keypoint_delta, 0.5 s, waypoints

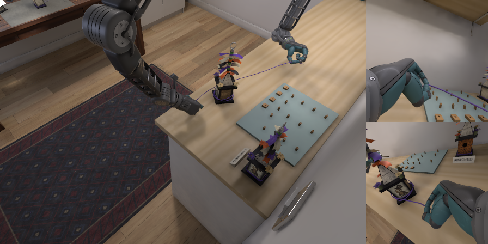R 66 772 721, 26 66 70, 83 22 -52, 0, tips 18 39 106, 20 49 107, 7 45 63, -11 43 56. L 556 695 905, -19 44 -87, -70 56 44, 0, tips 17 -39 106, 20 -48 107, 7 -45 63, -10 -43 56. Base. Camera 1612, 1 79 62, 100 -1 0

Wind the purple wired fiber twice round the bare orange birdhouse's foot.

R500500500501499500501499500t501508496i502492494m500500500r500500500 L501501501499499499499498499t501491496i502507495m500500500r500500500 B500500500
